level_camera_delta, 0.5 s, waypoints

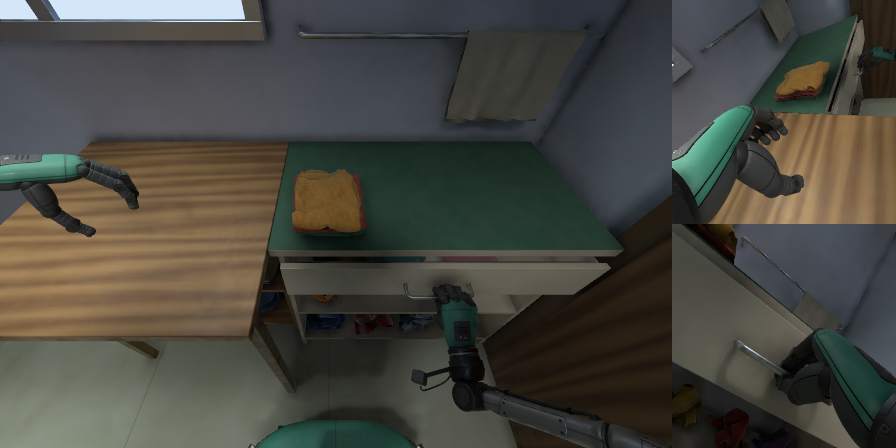R 251 617 313, -1 47 88, -1 -88 47, 0, tips 13 43 122, 18 50 124, 4 47 123, -12 50 119, -28 52 109. L -376 325 304, 25 97 0, -73 20 -65, 60, tips 15 -9 125, 21 -84 125, 4 -84 125, -13 -84 121, -28 -87 109. Base. Head 0 41. Camera 1286, 0 75 66, 100 0 0

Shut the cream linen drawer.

R498495517500501500500t507529484i501485493m500495497r500500500l500499499 L499500500500500500501t500499500i500500500m500500500r500500500l500501500 E500500
